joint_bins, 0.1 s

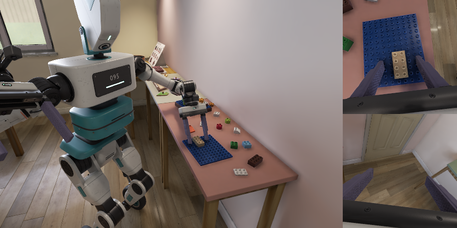R joints -18 69 78 143 -94 98 13, 357 -409 318, 82 -7 -56, 14 -94 31, 128. L joints 32 51 -35 124 -123 82 14, 466 185 27, 40 -30 -87, -60 -80 0, 78. Torso joints 293. Base. Camera 775 -547 554, -48 76 -44, 85 53 0

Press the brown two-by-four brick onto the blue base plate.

128 128 128 128 128 128 128 255 131 128 129 129 130 131 129 156 128 128 128 128
